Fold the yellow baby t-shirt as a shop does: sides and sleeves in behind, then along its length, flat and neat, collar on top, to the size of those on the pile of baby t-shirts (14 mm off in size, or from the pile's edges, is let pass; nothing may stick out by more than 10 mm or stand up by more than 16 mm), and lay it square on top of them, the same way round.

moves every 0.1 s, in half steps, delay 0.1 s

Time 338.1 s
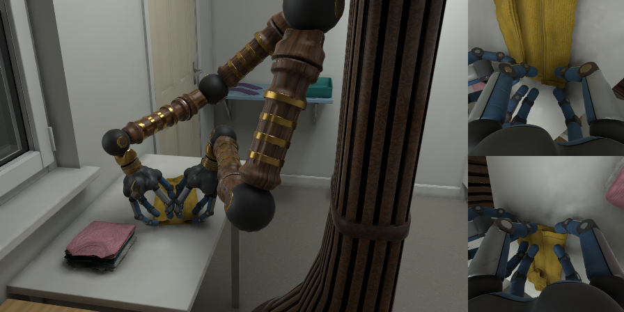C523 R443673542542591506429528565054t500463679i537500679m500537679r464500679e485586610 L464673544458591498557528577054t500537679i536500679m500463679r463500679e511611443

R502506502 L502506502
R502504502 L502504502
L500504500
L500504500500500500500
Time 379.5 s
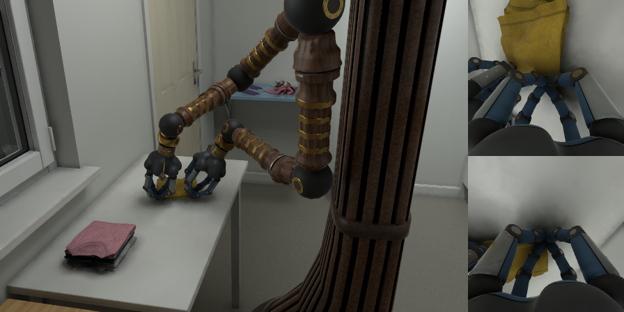C523 R432676581475596508425475561008t500484674i511499672m500512672r487502673e509585657 L462676586445584501551533579009t500516674i512501672m500488672r487497673e555621496

Lt500496499i495499498
Rt500504498i496501498m500495497r507498497 Lm500505498r507503497
hold
Ri496501498 Lt500496498i495499498r508503497
Rt500505498m500494497 Lm499506497r508503496
Lt500495498
Ri496501498 Li494499497r508503496
Ri495501498r508498497 Lm499506497
Rm500494497 Lm499507497r509503496
Rt500505497i495501497r508498496 Lt500495497r509503495
Rt500506497i495501497m500493496 Li494499497m499507496r510503495
R500496500 L500496498
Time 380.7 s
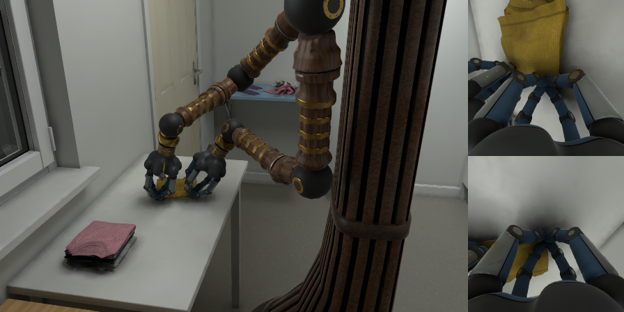C523 R432676581475596508425475561007t500485675i510499673m500511673r488502674e509585657 L463676586445584501551533579006t500515675i509501673m501489674r487497675e555621496

R500492500 L500492498m499507496
R502486500 L502486498
R502482500i495501497 L504482499
R502478500 L502478500
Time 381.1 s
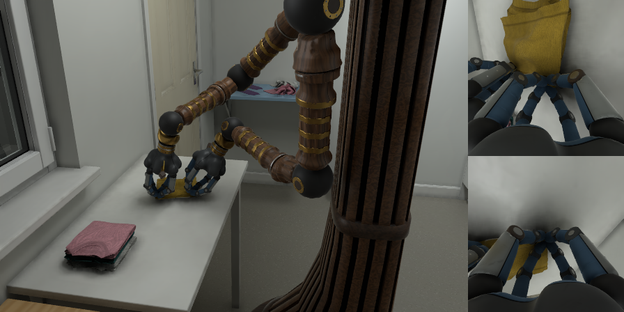C523 R432674582475596508425475561006t500486675i510499673m500511673r488502674e509585658 L462674587445584501551533579006t500515675i509501673m501489674r488497675e555620497

R502476500 L502476500
R500476500e491488507 L500476498
R500476500 L502478500
R500478498 L502478500
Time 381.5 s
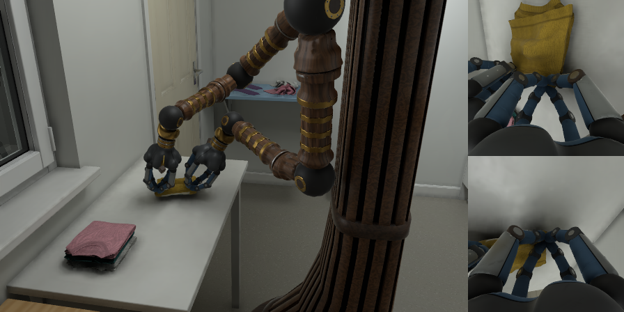C523 R432669582475596508425475561006t500486675i510499673m500511673r488502674e509583659 L462669587445584501551533579006t500515675i509502673m500489674r488497675e557620499

R500482500 L502480500
R502488500
hold
hold
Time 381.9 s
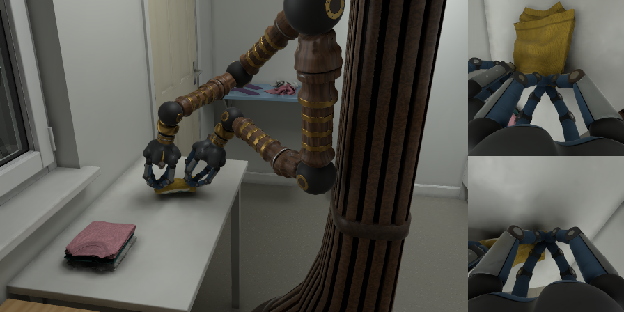C523 R432666583475596508425475561006t500486675i510499673m500511673r488502674e508582660 L462666587445584501551533579006t500515675i509502673m500489674r488497675e558620501

hold
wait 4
R502494498 L501494496502500500500e491502491
R502490498498500500500 L503488495504500501500e488504486
R501486496 L503486495e495502493
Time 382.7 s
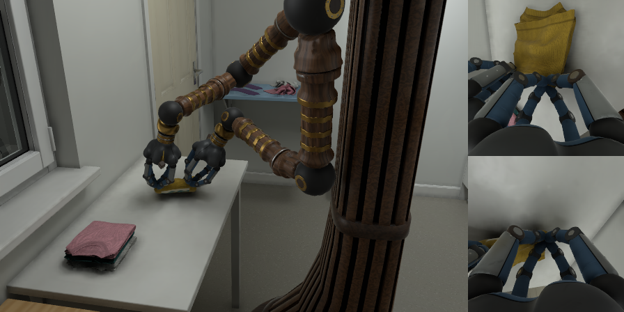C523 R432666582475596508425475561006t500486675i510499673m500511673r488502674e508582661 L462665587445584502551532580006t500515675i509502673m500489674r488497675e557620500

R503486495498500500500 L503486495
R503484495 L503484493
R503482495 L503482493
R501482494 L503482491
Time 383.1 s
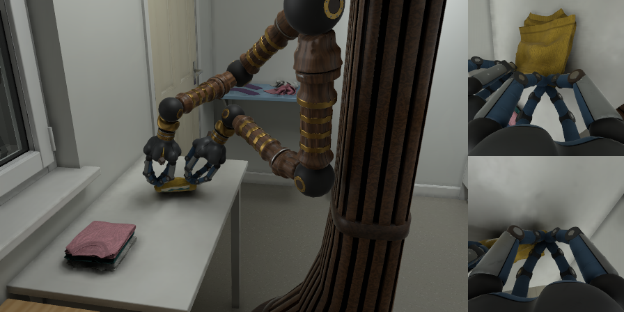C523 R432663582475596507425476562006t500486675i510499673m500511673r488502674e509581662 L463662587445583502551531580006t500515675i509502673m500489674r488497675e557620498

R501482492 L503482491
R501480492 L502480490
R501478492e488488502 L502478490498500500500
R500476490 L500478490
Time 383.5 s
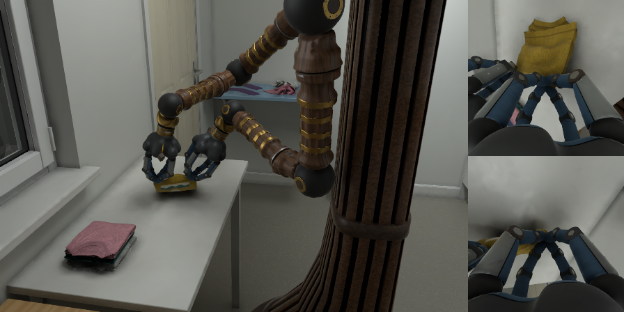C523 R432659581475596507425476562006t500486675i510499673m500511673r488502674e508581661 L463658585445583502551532580006t500515675i509502673m500489674r488497675e557620498

R500476490 L500476488
R500476490 L500476486e493502497
R498474490498500500500 L500476486e491502497
R498472488 L500472484498502500500e493500497
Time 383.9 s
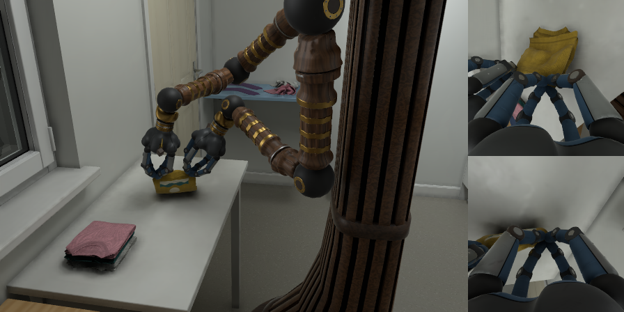C523 R432654579474596507425476562006t500486675i510499673m500511673r488502674e506579661 L462653583445583502551532580006t500515675i509502673m500489674r488497675e556620497

R498472486498502498500 L499472482
R497470482 L499470478498502498500
R495470481500504500500 L496470476498504498500
R495470479498506500500 L496470472498504500500
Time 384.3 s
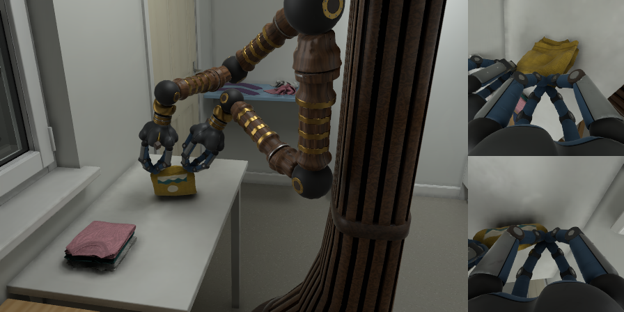C523 R431647576475597505426477563006t500486675i510499673m500511673r488502674e504578661 L461647580445584502553533578006t500515675i509502673m500489674r488497675e555621496

R493468479 L495470470498504500500
R492468477498504500500e478490487 L495470468498504500500
R492470477498506500500 L495470468498504500500
R494472477498506500500 L495472468498504500500
